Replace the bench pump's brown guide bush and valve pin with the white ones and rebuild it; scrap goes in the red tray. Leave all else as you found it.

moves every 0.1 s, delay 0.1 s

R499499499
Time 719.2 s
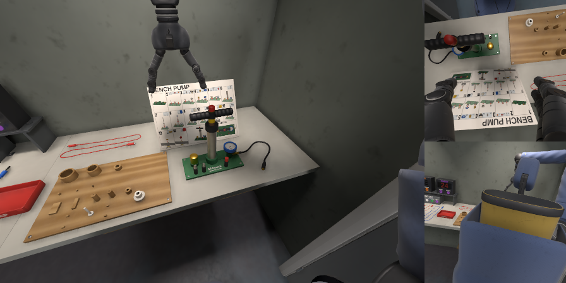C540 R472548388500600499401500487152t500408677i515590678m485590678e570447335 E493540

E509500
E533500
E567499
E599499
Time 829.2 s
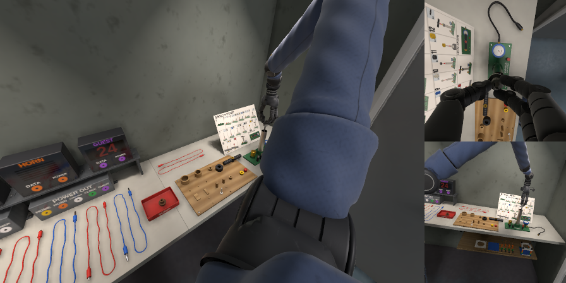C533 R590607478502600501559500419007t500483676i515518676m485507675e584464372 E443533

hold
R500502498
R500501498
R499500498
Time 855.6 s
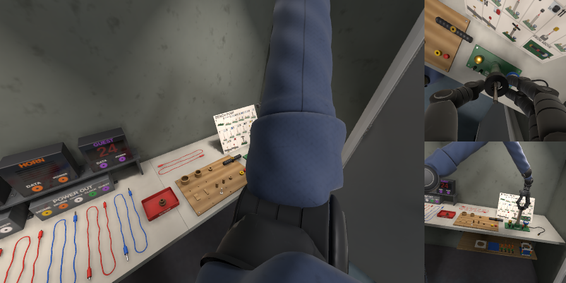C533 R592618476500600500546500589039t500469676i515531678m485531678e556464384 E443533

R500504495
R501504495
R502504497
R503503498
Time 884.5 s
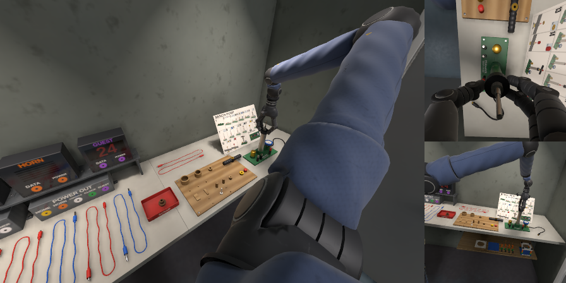C533 R591623475500600501458499591038t500471676i515532678m485530678e617495372 E443533

R500497497500550501500
R500497498500544501500
R500497498499535500500
R500497498499524500500
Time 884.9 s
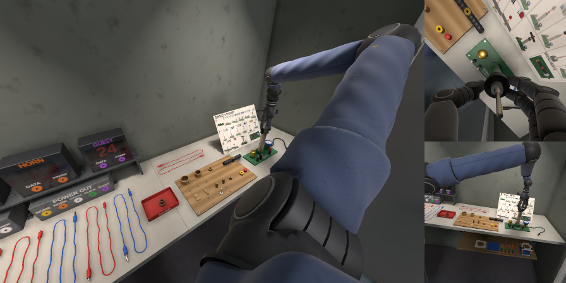C533 R590623475500600500523500597038t500470676i515532678m485530678e621503372 E443533

R500497499500511500500
hold
hold
R501497499500505500500
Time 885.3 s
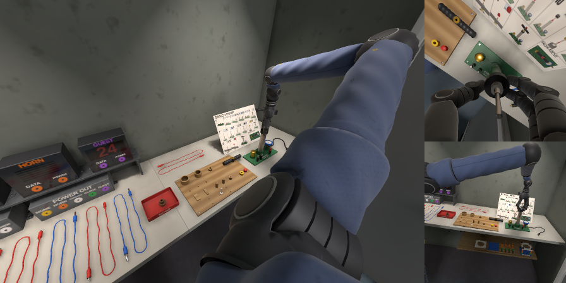C533 R590623475500600500532500595038t500470676i515532678m485530678e622504373 E443533

R500497499500511500500
R500497499500517500500
R500497499500521500500t500531487m500475491
R500497499500519501500
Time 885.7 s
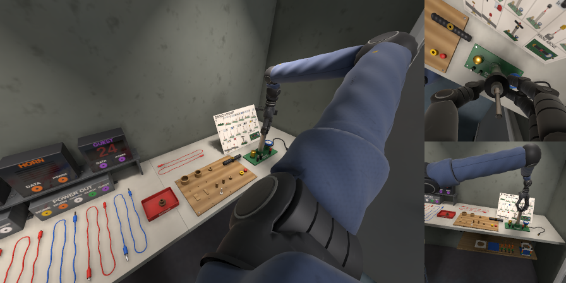C533 R590623475500600500552500585038t500470676i515531678m485530678e623506373 E443533

R501498499500515501500
R501497499500509500500
hold
hold
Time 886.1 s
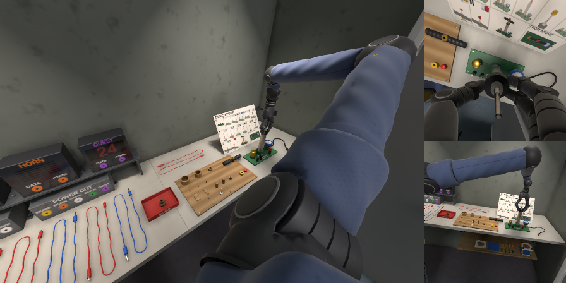C533 R590623475500600500562500578038t500470676i515531677m485529677e623507373 E443533

Rt500524491i500480494m500481494
Rt500508498i500493499m500493499
Rt500499500i500501500m500501500
Rt500498500i500502500m500502500
R500498498t500498500i500504500m500503500
Rt500497500i500504500m500504500
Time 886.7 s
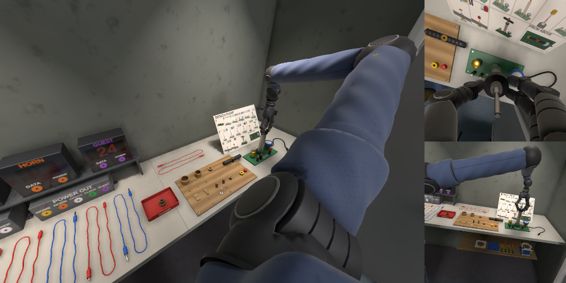C533 R590623475500600500563500577044t500467676i515534678m485532678e623508373 E443533

Rt500491500i500509500m500508500
Rm500508500
Rt500494500i500504500
hold
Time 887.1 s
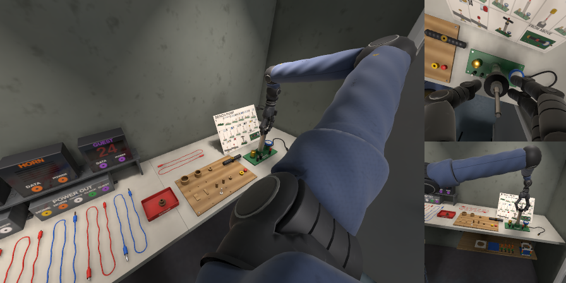C533 R590623475500600500564500577059t500459676i515541678m485539678e623508373 E443533

R500498499500498500500
R501498499500488500500
R501498499500476500500
R501498499501464500500
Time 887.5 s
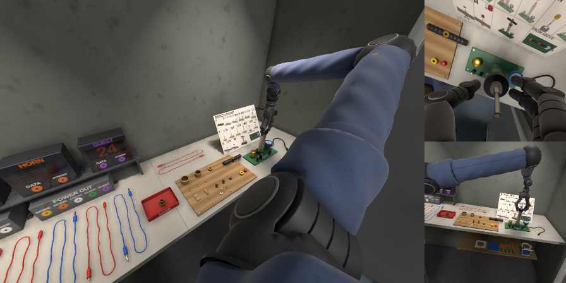C533 R590623475500600500548500588060t500458676i515541678m485540678e622506373 E443533

R501498498501455499500
R501498498500451499500
R501498499500450500500e484484506
R501498499500450500500
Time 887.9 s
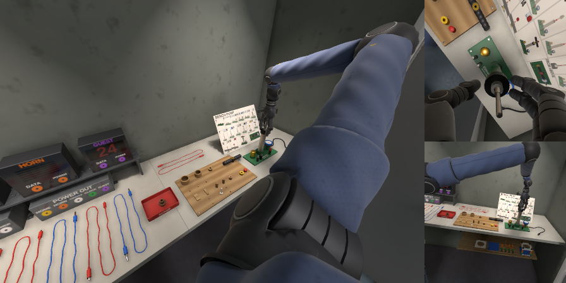C533 R591623475500600500478500598060t500458676i515541678m485540678e618498373 E443533

R501497499500452500500
R501497499500460500500
R501498499501470500500
R501498499501483500500
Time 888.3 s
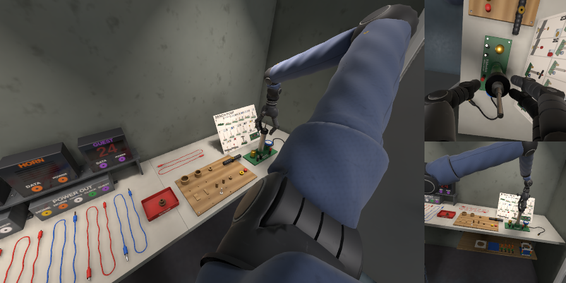C533 R591623475500600500426500567060t500458676i515541678m485540678e613491373 E443533

hold
R500498498
hold
Rt500504500i500496500m500496500
Rt500505500i500495500m500495500
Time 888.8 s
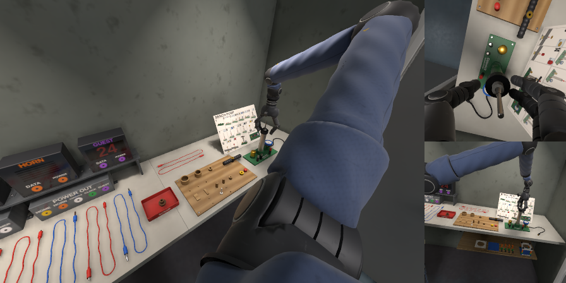C533 R591623475500600500423500564059t500459676i515540678m485540678e613490373 E443533

hold
Rt500505500i500495500m500495500
Rt500505500i500495500m500495500
Rt500505500i500500501m500495500
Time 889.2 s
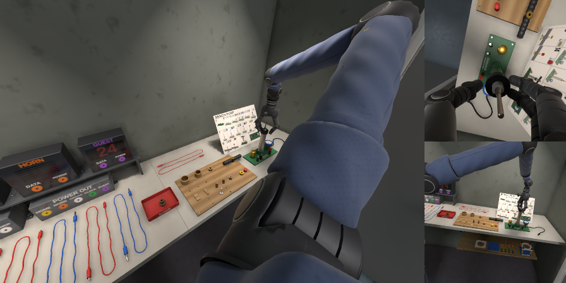C533 R591623475500600500423500564048t500465676i515536678m485534678e613490373 E443533

Rt500505500i500501500m500500501
Rt500505500m500501500
Rt500505500
Rt500501500
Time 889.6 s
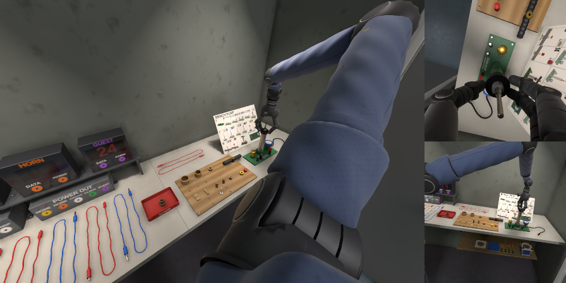C533 R591623475500600500423500564043t500470677i515537678m485535678e613490373 E443533

Rt500511497i500489498m500489498
Rt500523491i500479495m500478494
R500499498500501500500t500532486i500472492m500471491
R500498498500508500500t500531486i500474492m500473491
R500498498500515500500t500532486i500473492m500472491
R499498498500518500500i500474492
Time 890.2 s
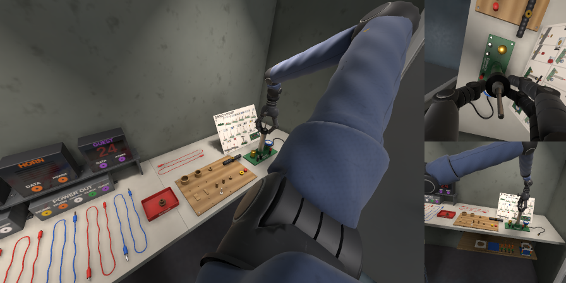C533 R591623475500600500428500569038t500472676i515534678m485532678e614492373 E443533

R499498498500518500500
R500498498500512500500
R500498498500506500500
hold
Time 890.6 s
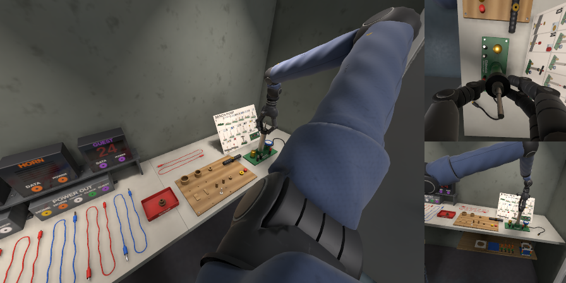C533 R591623475500600500441500581038t500472676i515533678m485532678e615493372 E443533

hold
R500498498500507500500
R500498498500510500500
R500498498500510500500
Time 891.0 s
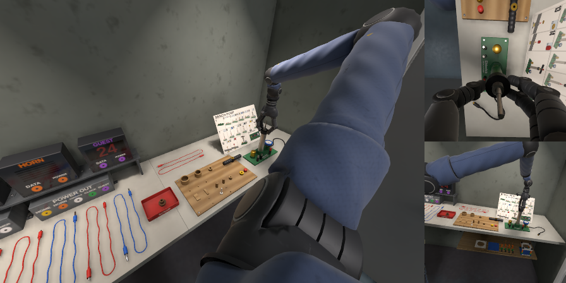C533 R591623475500600500445500583038t500472676i515533678m485532678e616494372 E443533

R500498499500510500500
R500498499
hold
hold
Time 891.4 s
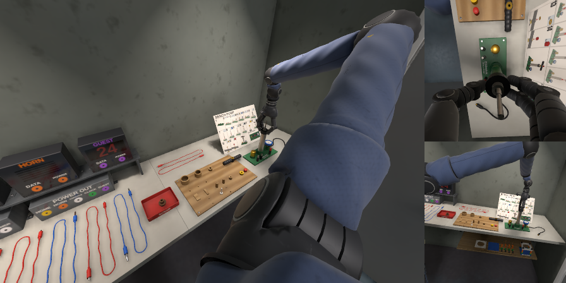C533 R591623475500600500449500586038t500472676i515533678m485532678e616495373 E443533

Rt500517494i500487497m500485496
Rt500501500i500499500m500499500
Rt500499500i500501500m500501500
Rt500498500i500503500m500502500
Rt500497500i500504500m500503500
Rt500490500i500508500m500507500
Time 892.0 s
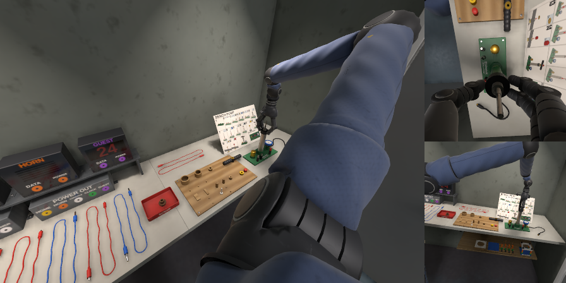C533 R591623475500600500451500587045t500469676i515537678m485535678e616495373 E443533

Rt500487500i500509500m500507500
R500498498500501500500t500491500i500505500m500504500
Ri500499500
hold
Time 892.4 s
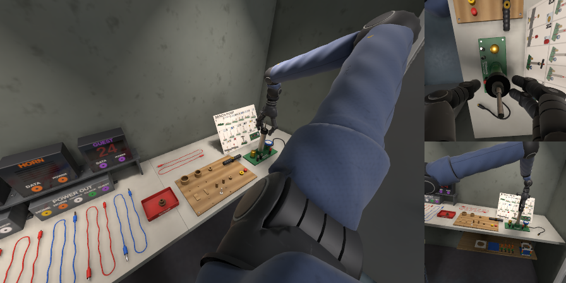C533 R591623475500600500452500588062t500458676i515543678m485541678e616495373 E443533

R499493499500499500500
R499483500500497500500
R493477497500495500500
R482477488500493500500
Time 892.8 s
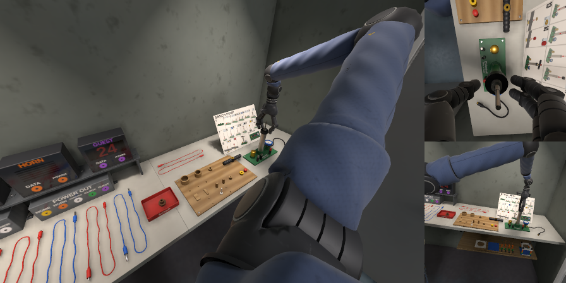C533 R590617475500600500449500586060t500458676i515541678m485541678e615492371 E443533

R471485481501493500500
R465496475500494500500e499495497
R468511476499496500500
R477527482
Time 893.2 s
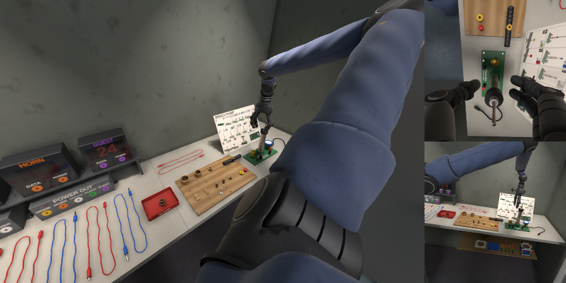C533 R576616466501600500441500581060t500458676i515541678m485541678e616488369 E443533

R487539489
R496545496
R502544501
R504542501
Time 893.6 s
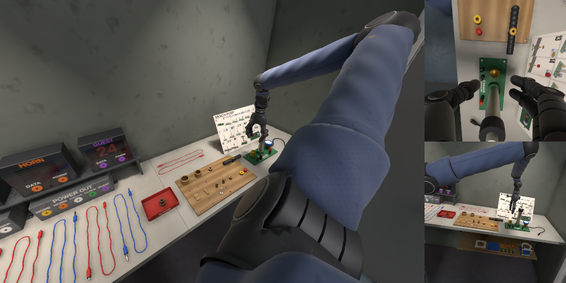C533 R573635464500600499441501581060t500458676i515541678m485541678e616498374 E443533

R503535501
R502526500501500500500
R502514499
R501504498
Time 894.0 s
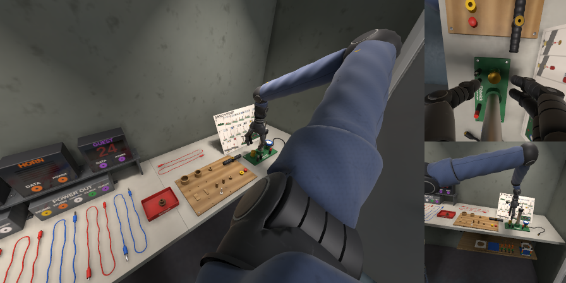C533 R574648464500600500441501581060t500458676i515541678m485541678e616504378 E443533

hold
hold
hold
R500504499500509500500t500508500i500491500m500491500
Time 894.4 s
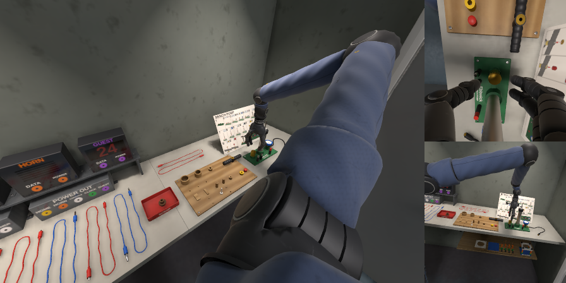C533 R574648464500600500441500581060t500458676i515541678m485541678e616504378 E443533

R500509498500520500500t500512500i500488500m500488500
R500511497501529501500t500501500i500499500m500499500
R500510497501536501500t500509498i500493498m500493498
R500509497500539501500t500503500i500496500m500496500
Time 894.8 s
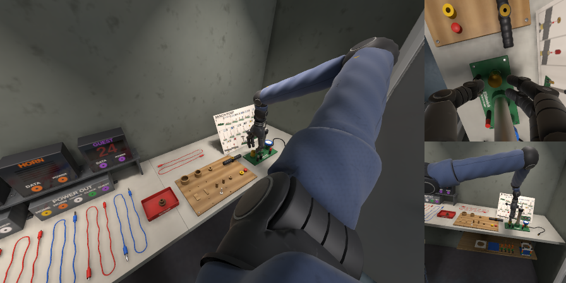C533 R574653464500600500479500598047t500465676i515534678m485534678e619510378 E443533

R500508498500538500500t500511498i500491498m500491498
R500508498500532500500t500520494i500484496m500484496
R500508497500523500500t500500501i500500501m500500501
R500504498500512500500
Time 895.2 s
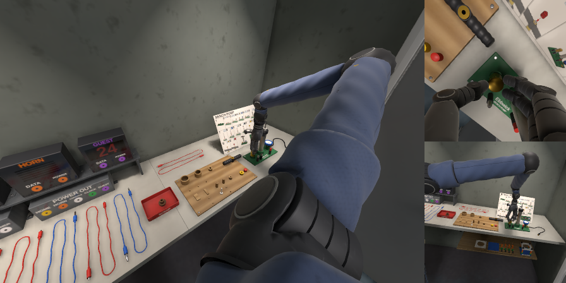C533 R574657463500600500527500596024t500477674i515523676m485523676e621515379 E443533

R500502499500504500500t500492503i500507502
Ri500504501
Rt500498500i500501500m500501500
hold
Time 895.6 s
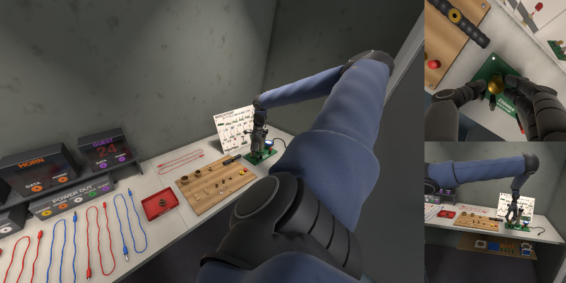C533 R574658463500600500531500595037t500469677i515529678m485528678e621516379 E443533

Rt500501500
R501498499
R501498499
hold
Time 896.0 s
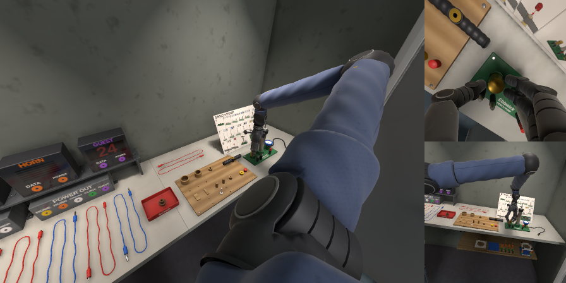C533 R574658463500600500530500595036t500470677i515529678m485529678e621516379 E443533

hold
Rt500509500i500491500m500491500
Rt500512500i500488500m500488500
Rt500505500i500496500m500496500
Rt500507497i500495498m500496498
Rt500518491i500488494m500488494
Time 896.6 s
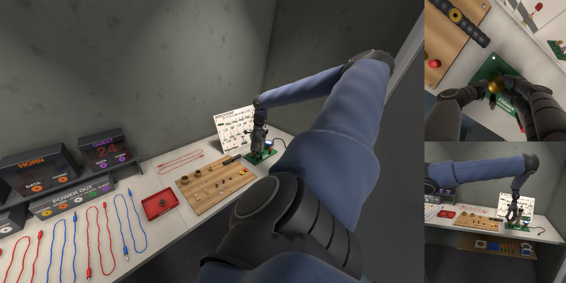C533 R574658463500600500530500595026t500475678i515524679m485523679e621516379 E443533

Rt500528486i500479491m500480491
R501497499501489500500
R501496499501469500500t500527488i500479493m500480493
R501496499500455499500i500479492m500481493
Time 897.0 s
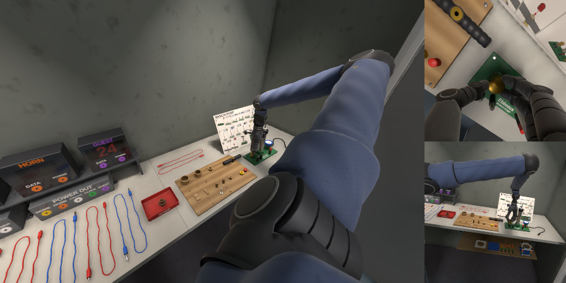C533 R574658463500600500518500598022t500478676i515522677m485521677e620514379 E443533

R501496499500450499500
R500496499500450500500
R501496499500450500500
R501496499500450500500
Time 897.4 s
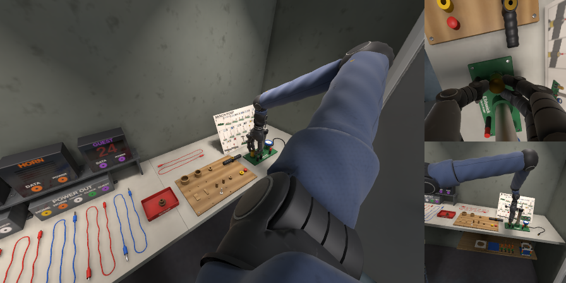C533 R575658463500600500446500584021t500478676i515523677m485521677e616509380 E443533

R500496499500450499500
R500497499500450499500
R500497499500449500500
R500497498500450500500
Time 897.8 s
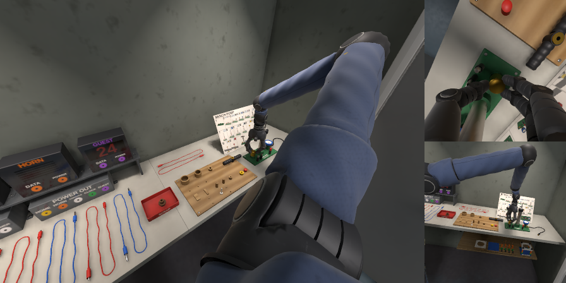C533 R575658464500600500403500523021t500478676i515523677m485521677e611503382 E443533

R500497498501467500500
R500497497501487500500
hold
R500497497
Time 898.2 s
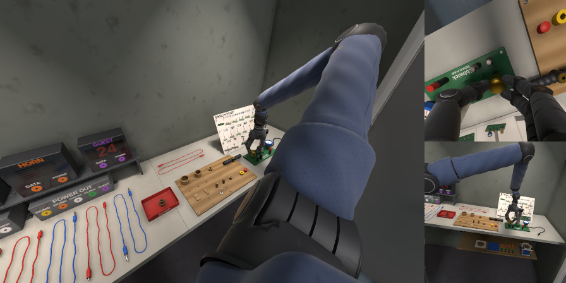C533 R575658464500600501401500483021t500478676i515523677m485521677e608500382 E443533

Rt500522490i500481493m500483494
R500497497500502500500t500510497i500492498m500493498
R500497497500503500500t500499500i500501500m500501500
R500496497500509500500t500498500i500502500m500502500
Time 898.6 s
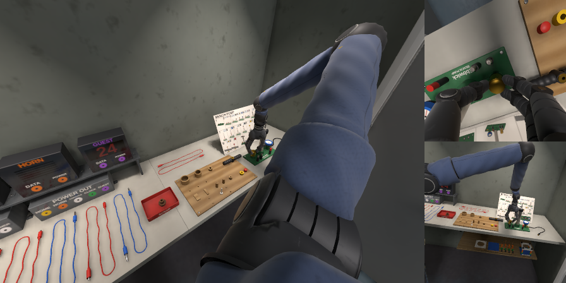C533 R575658464500600501401500485023t500477676i515523678m485522678e609500382 E443533

R500496497500518500500t500497500i500503500m500503500
R500496497500532500500t500497500i500504500m500503500
R501497497500544501500
R501497498500549501500i500501499m500501499
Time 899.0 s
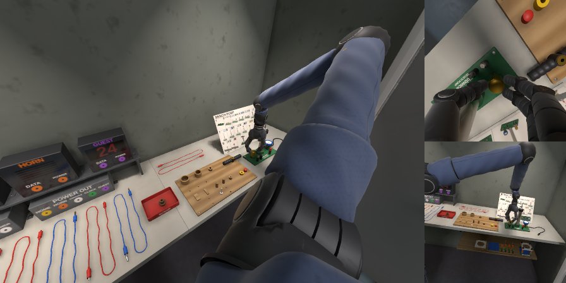C533 R575657463500600501405500530031t500473676i515527678m485526678e613503381 E443533

R500497498499549500500t500499499
R499498498499548500500
R499499498500549501500t500499500i500501500m500501500
R499499498500549501500t500499501i500501501m500502501
